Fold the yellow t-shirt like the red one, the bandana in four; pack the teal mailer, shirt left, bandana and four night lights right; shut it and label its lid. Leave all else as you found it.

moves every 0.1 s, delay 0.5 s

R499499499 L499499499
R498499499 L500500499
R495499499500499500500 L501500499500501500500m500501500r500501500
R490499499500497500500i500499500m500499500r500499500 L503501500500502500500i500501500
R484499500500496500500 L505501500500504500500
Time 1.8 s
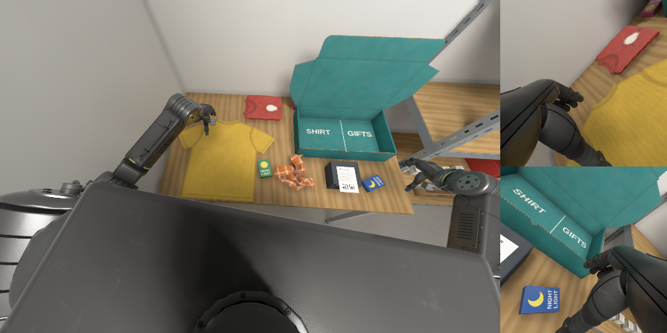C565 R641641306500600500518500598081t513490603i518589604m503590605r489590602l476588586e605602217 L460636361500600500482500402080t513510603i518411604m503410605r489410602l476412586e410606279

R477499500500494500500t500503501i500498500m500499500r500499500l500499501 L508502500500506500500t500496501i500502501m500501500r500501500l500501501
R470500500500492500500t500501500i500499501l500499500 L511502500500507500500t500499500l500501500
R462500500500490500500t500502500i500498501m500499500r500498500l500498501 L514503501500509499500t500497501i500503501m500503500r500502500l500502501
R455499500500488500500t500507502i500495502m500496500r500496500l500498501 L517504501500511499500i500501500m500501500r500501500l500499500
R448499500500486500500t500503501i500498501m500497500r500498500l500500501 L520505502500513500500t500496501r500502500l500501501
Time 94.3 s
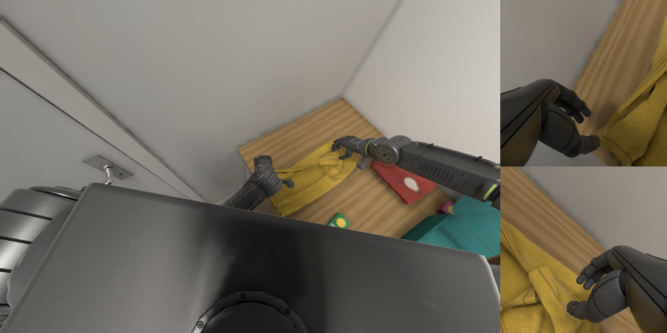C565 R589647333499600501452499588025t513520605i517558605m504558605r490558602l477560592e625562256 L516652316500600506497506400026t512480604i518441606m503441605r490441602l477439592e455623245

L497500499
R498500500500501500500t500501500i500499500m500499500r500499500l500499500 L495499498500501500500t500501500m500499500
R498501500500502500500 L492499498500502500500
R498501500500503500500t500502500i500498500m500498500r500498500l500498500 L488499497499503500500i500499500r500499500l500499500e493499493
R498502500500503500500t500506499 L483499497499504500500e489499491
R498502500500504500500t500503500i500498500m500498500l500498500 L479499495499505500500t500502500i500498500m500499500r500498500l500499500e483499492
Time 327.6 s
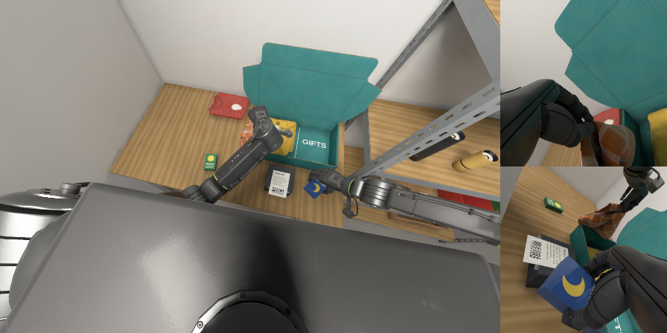C565 R564649299494599508431490572050t513509604i518571605m504571606r489571602l477568591e628563241 L512632363493590543514544411000t513463602i518453605m503455604r489458602l477456592e460619274

L525499503501504499500e510484522
R498497498501498500500 L521499502501503500500e509485519
R498497498 L516499502501502500500e509487516
L513499501500502500500e507489512
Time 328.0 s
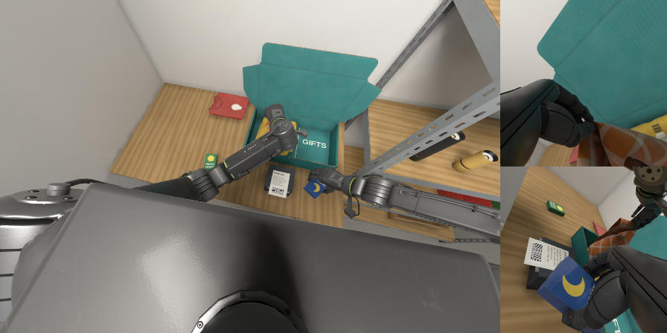C565 R563648299493599508429490570050t513509604i518571605m504571606r489571602l477568591e628562242 L527632365496589545508545411000t513463602i518453605m503455604r489458602l477456592e464614285

R498498499 L509498501500502499500e505491510
L505499500e503493508
L502499500
hold
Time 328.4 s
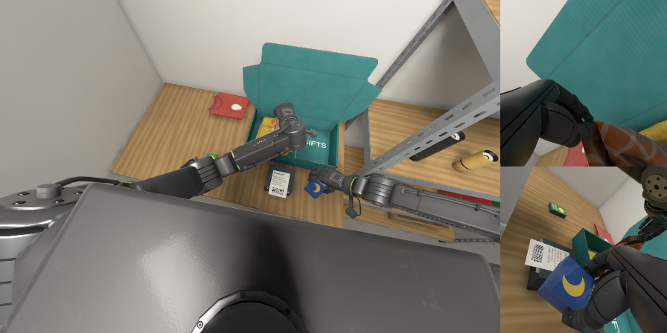C565 R563647299493599508428490569050t513509604i518571605m504571606r489571602l477568591e628561242 L535632366497589546505547412000t513463602i518453605m503455604r489458602l477456592e467609293

R498499499
hold
Rm500493498
hold
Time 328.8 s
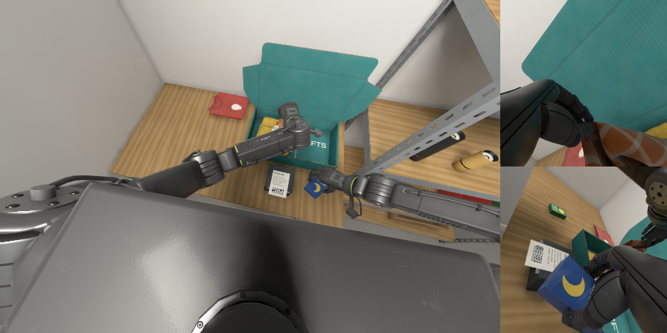C565 R563646299493599508427489568050t513509604i518571605m504571606r489571602l477568591e628561242 L539632367499588547503547412000t513463602i518453605m503455604r489458602l477456592e469605296

hold
hold
R498500499
hold
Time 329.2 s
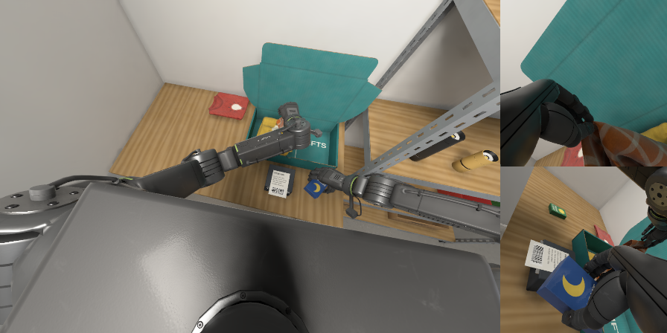C565 R563646299493599508427489568050t513509604i518571605m504571606r489571602l477568591e628561242 L539632367499588547503547412000t513463602i518453605m503455604r489458602l477456592e469605297

hold
R498499499
hold
hold
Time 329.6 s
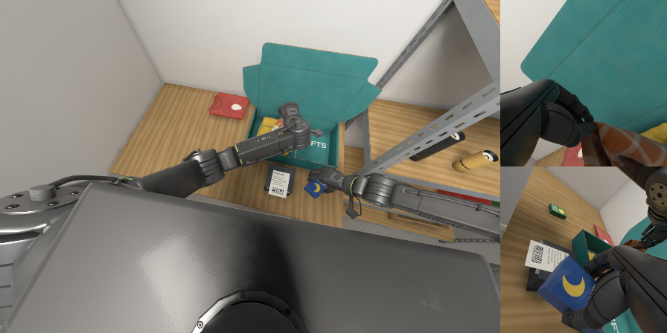C565 R563646299493599508427489568050t513509604i518571605m504571605r489571602l477567591e628561242 L539632367499588547503547412000t513463602i518453605m503455604r489458602l477456592e469605297

hold
hold
B505500493
B516500479
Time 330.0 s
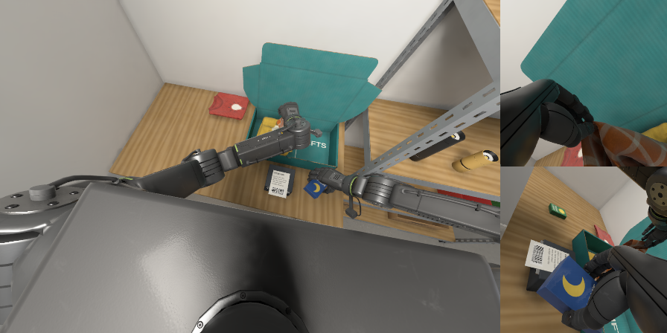C565 R562647299493599508427489568050t513509604i518571605m504571605r489571602l477567591e628561242 L539632367499588547503547412000t513463602i518453605m503455604r489458602l477456592e469605297

B530499461
B540498448
B546497440
B546497439
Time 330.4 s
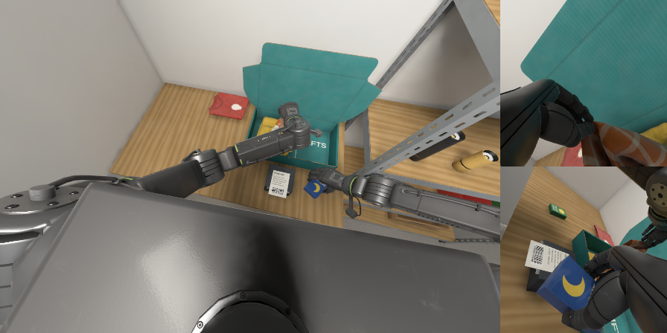C565 R562647299493599508427489568050t513509604i518571605m504571605r489571602l477567591e628561242 L539632367499588547503547412000t513463602i518453605m503455604r489458602l477456592e469605297

B542498445
B533498457
B521499473
hold
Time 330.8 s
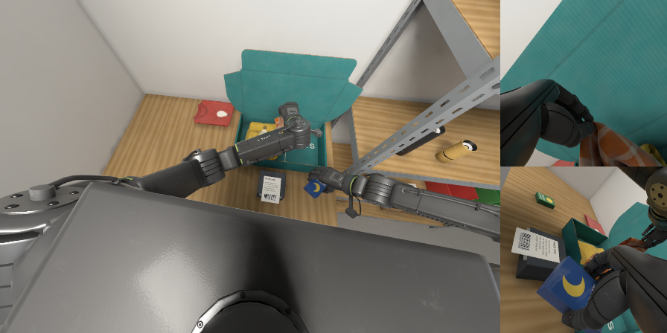C565 R563646299493599508427489568050t513509604i518571605m504571605r489571602l477567591e628561244 L539631367499588547503547412000t513463602i518453605m503455604r489458602l477456592e468605295

hold
hold
hold
hold
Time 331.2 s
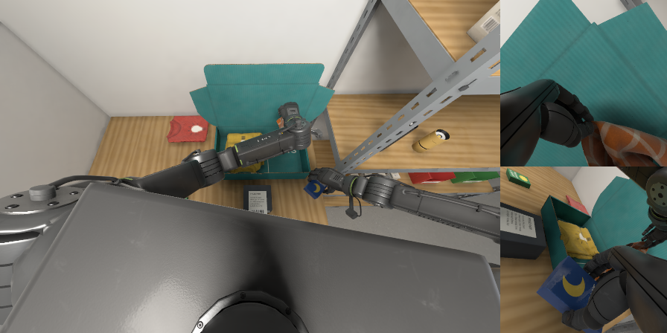C566 R562647298493599508427489568050t513509604i518571605m504571605r489571602l477567591e627561240 L539632366499589546503546411000t513463602i518453605m503455604r489458602l477456592e467605294

hold
hold
hold
hold
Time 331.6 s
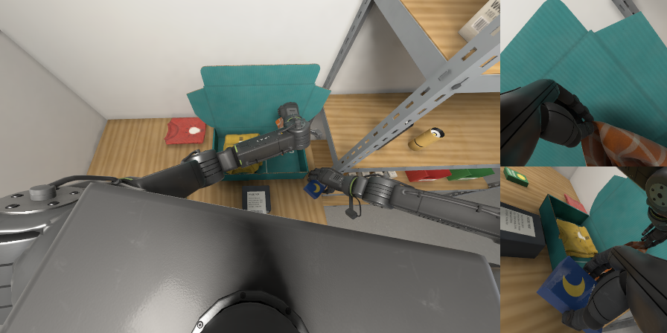C565 R562646299493599508427489568050t513509604i518571605m504571605r489571602l477567591e629561242 L539631367499588547503547412000t513463602i518453605m503455604r489458602l477456592e469605298

hold
hold
hold
hold
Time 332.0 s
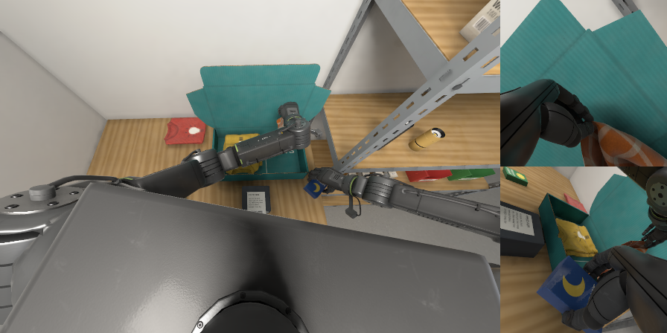C565 R562647299493599508427489568050t513509604i518571605m504571605r489571602l477567591e628561241 L539632367499588547503547412000t513463602i518453605m503455604r489458602l477456592e468605297

hold
hold
hold
hold
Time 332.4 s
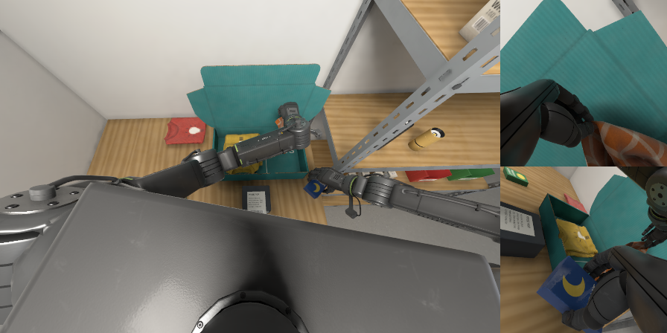C565 R562647299493599508427489568050t513509604i518571605m504571605r489571602l477567591e628561242 L539632367499588547503547412000t513463602i518453605m503455604r489458602l477456592e469605297

hold
hold
hold
hold
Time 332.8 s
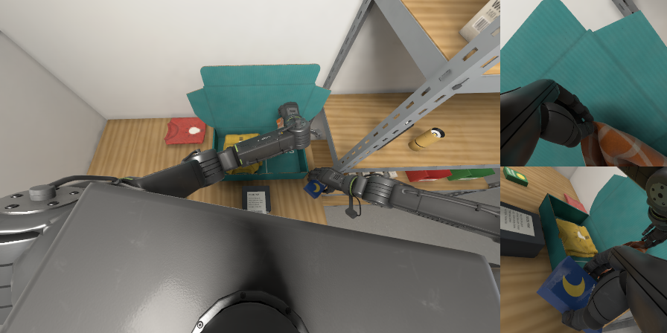C565 R562646299493599508427489568050t513509604i518571605m504571605r489571602l477567591e628561242 L539632367499588547503547412000t513463602i518453605m503455604r489458602l477456592e469605297

hold
hold
hold
hold
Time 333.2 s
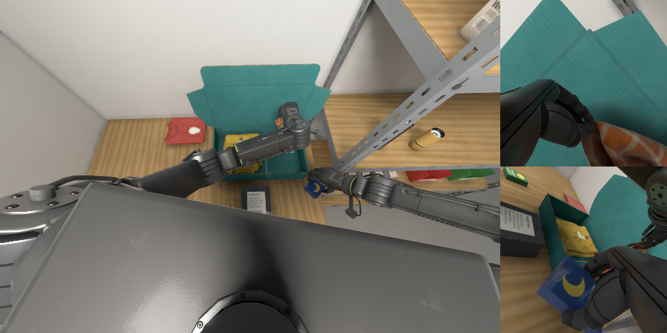C565 R562647299493599508427489568050t513509604i518571605m504571605r489571602l477567591e628561242 L539632367499588547503547412000t513463602i518453605m503455604r489458602l477456592e469605297

hold
hold
hold
hold
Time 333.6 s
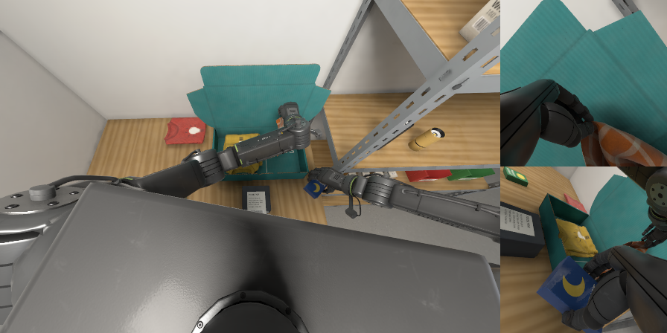C565 R562647299493599508427489568050t513509604i518571605m504571605r489571602l477567591e628561242 L539632367499588547503547412000t513463602i518453605m503455604r489458602l477456592e469605297

hold
hold
hold
hold
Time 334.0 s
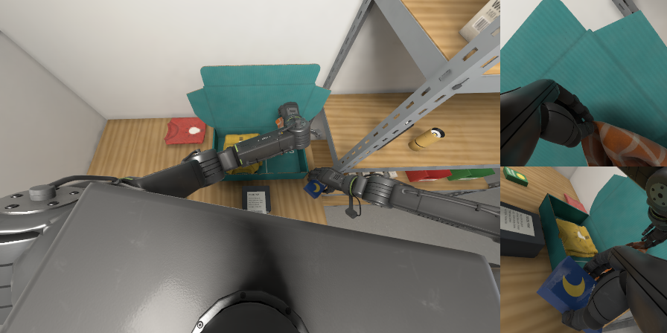C565 R562647299493599508427489568050t513509604i518571605m504571605r489571602l477567591e628561242 L539632367499588547503547412000t513463602i518453605m503455604r489458602l477456592e469605297

hold
hold
hold
hold
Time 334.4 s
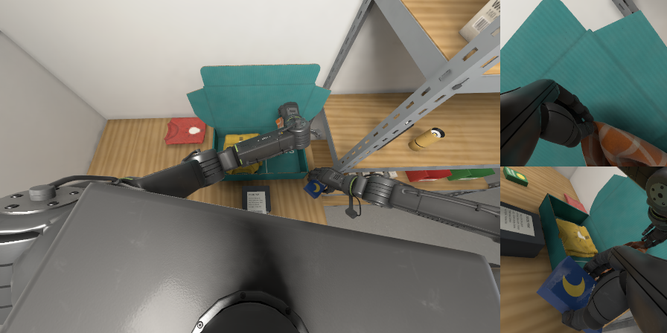C565 R562647299493599508427489568050t513509604i518571605m504571605r489571602l477567591e628561242 L539632367499588547503547412000t513463602i518453605m503455604r489458602l477456592e469605297

hold
hold
hold
hold
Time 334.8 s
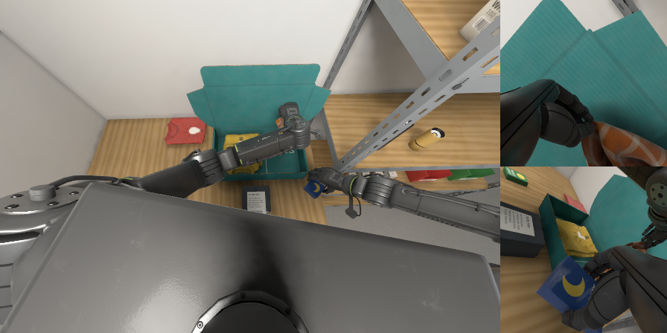C565 R562647299493599508427489568050t513509604i518571605m504571605r489571602l477567591e628561242 L539632367499588547503547412000t513463602i518453605m503455604r489458602l477456592e469605297

hold
L499498499
L499496499e499496505
L499494498501500500500e497494508
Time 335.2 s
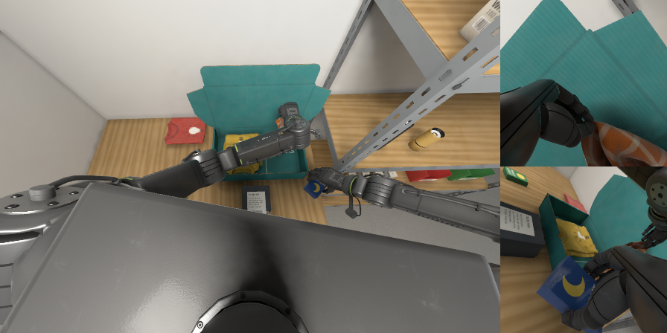C565 R562647299493599508427489568050t513509604i518571605m504571605r489571602l477567591e628561242 L539632367499588547503547412000t513463602i518453605m503455604r489458602l477456592e469605297

L498491498e496494509
L497489497501501500500e496496507
L497485497502501500500
L497482495502501500500
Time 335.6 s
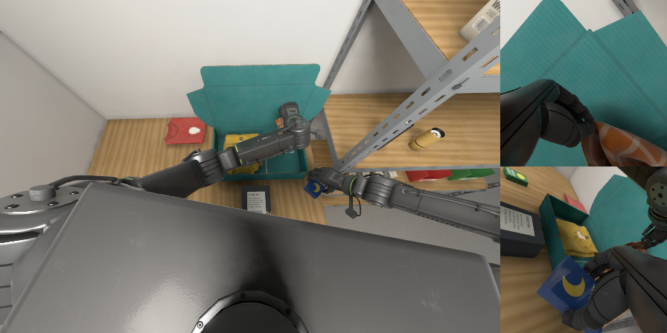C565 R562647299493599508427489568050t513509604i518571605m504571605r489571602l477567591e628561242 L539631367499588547503547412000t513463602i518453605m503455604r489458602l477456592e469605297

L497480495503501500500e498503497
L496478494503502500500e499507492
L494477494504502500500e499510488
L492476493504502500500e498510488
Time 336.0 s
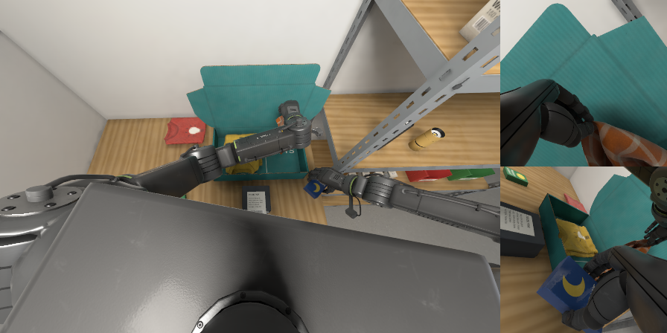C565 R562646299493599508427489568050t513509604i518571605m504571605r489571602l477567591e628561242 L539628366499588548503548412000t513463602i518453605m503455604r489458602l477456592e467603299

L490477492505502500500e496510488
L485478491505503500500e491512487
L480479490505504500500e486514484
L470480489505504500500e480518479
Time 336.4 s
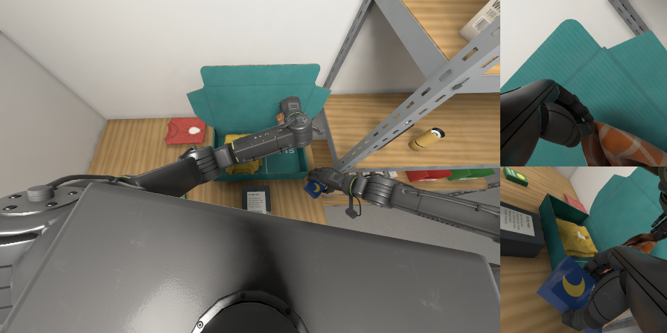C565 R562646299493599508427489568050t513509604i518571605m504571605r489571602l477567591e628561242 L538622365500586550501550414000t513463602i518453605m503455604r489458602l477456592e466604299

L462481488504504500500e476520473
L454484488505504500500e469519472
L450486489505504500500e461514477
L450490491504504500500
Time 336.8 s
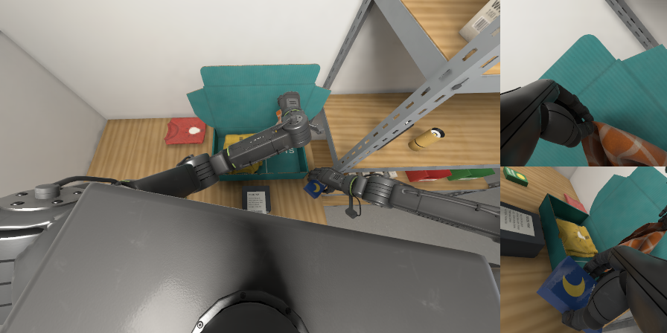C565 R562647299493599508427489568050t513509604i518571605m504571605r489571602l477567591e628561242 L535614363502584555498555416000t513463602i518453605m503455604r489458602l477456592e464608295

L451494494503504500500e456507483
L453497496502504500500e460506480
L454499497501504500500
L455499498501504500500
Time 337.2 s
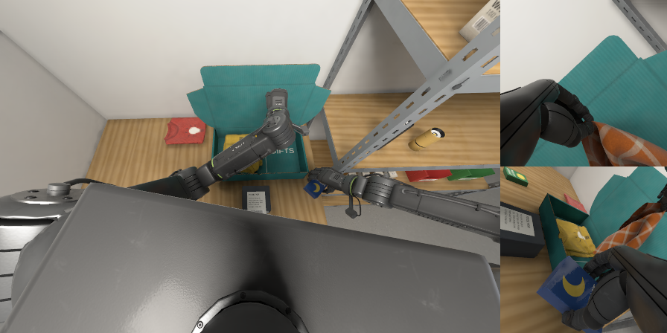C565 R562647299493599508427489568050t513509604i518571605m504571605r489571602l477567591e628561242 L523608359505581558494559419000t513463602i518453605m503455604r489458602l477456592e456614287

L455499498501503500500
L455500498500503500500
L455500498500503500500
L454500498500503500500
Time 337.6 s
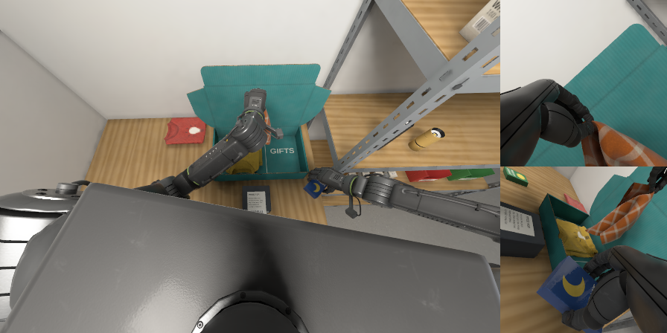C565 R563647299493599508427489568050t513509604i518571605m504571605r489571602l477567591e628561242 L507606357508579561490561422000t513463602i518453605m503455604r489458602l477456592e442617280

L454500498500503500500e450479488
L454500498500503500500
L454500498500503500500
L453500498500504500500
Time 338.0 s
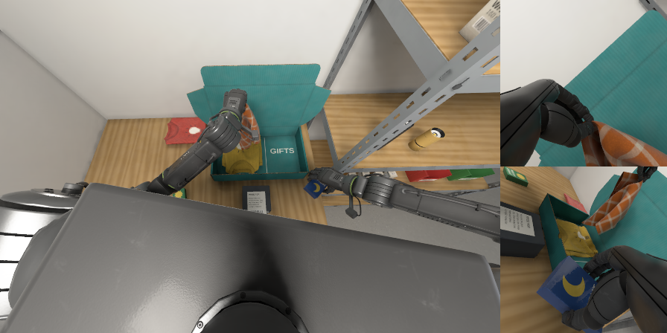C565 R563647299493599508427489568050t513509604i518571605m504571605r489571602l477567591e628561242 L493606357510579561487562422000t513463602i518453605m503455604r489458602l477456592e427616275

L453500498
L453500498500503500500
L454501498500503500500e461461481
L457500498501503500500e465461482
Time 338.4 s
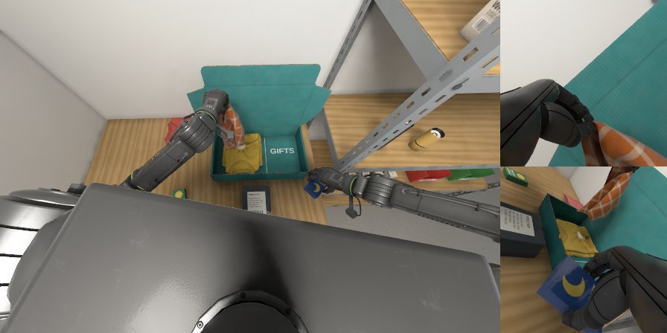C565 R563647299493599508427489568050t513509604i518571605m504571605r489571602l477567591e629561242 L478606357513579560484562423000t513463602i518453605m503455604r489458602l477456592e411610271

L460501498500503500500e471464483
L464501498500503500500e477470484
L467501498e482474485
L471500499500502501500e487479487
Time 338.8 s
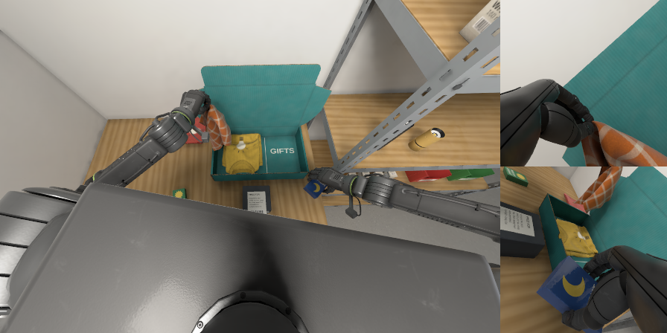C565 R563647299493599508427489568050t513509604i518571605m504571605r489571602l477567591e629561242 L463607356516579559481561423000t513463602i518453605m503455604r489458602l477456592e396599265

L475500499e490483489
L480500499e493487491
L484500498501501500500
L489500498
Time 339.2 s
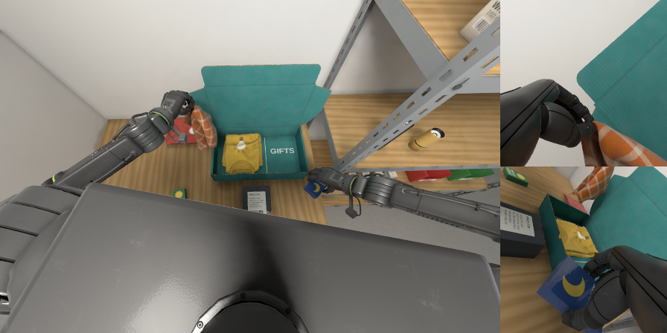C565 R563646299493599508427489568050t513509604i518571605m504571605r489571602l477567591e629561242 L449607356518579559478562424000t513463602i518453605m503455604r489458602l477456592e385586258

L492500499
hold
hold
hold
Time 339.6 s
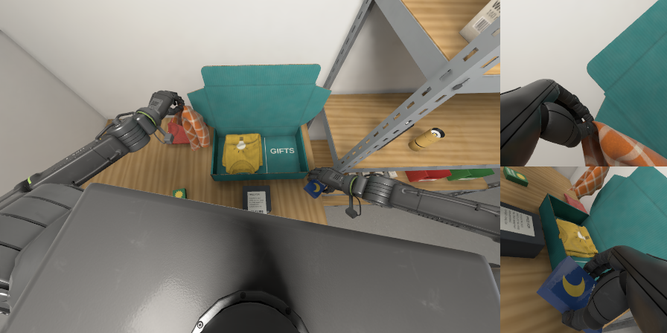C565 R563647299493599508427489568050t513509604i518571605m504571605r489571602l477567591e629561242 L441607356519579558476561425000t513463602i518453605m503455604r489458602l477456592e381580254

hold
Rt498519498m499493499l501499501 L500499498
hold
B500502502
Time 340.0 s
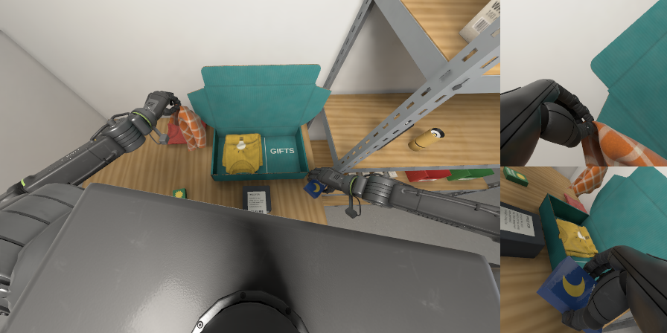C565 R563647299493599508427489568050t513509604i518571605m504571605r489571602l477567591e629561242 L439608356519578559476562425000t513463602i518453605m503455604r489458602l477456592e380579253

Rt500519498l500501500 B499510512
B498523529
B497537546
B495548559
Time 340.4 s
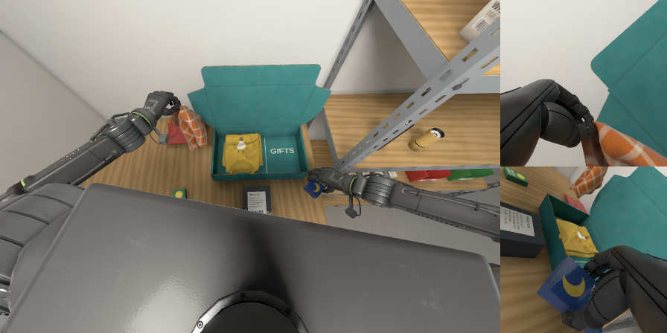C565 R563647299493599508427489568050t512508604i518571605m503571605r489571602l477568592e629561242 L439608356519579559476562425000t513463602i518453605m503455604r489458602l477456592e380579253

B494554566
B494555568
Rt502519498 B495551564
B495543554
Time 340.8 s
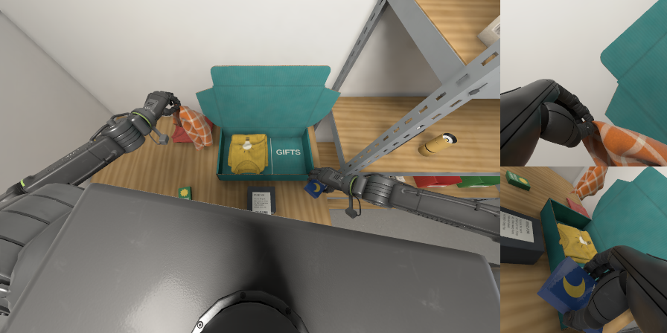C565 R561647299492599508427489568050t511508605i518571605m503571605r489571602l477568592e627561240 L437607356518579559476562425000t513463602i518453605m503455604r489458602l477456592e379579255

B497531538
B498516520
hold
hold
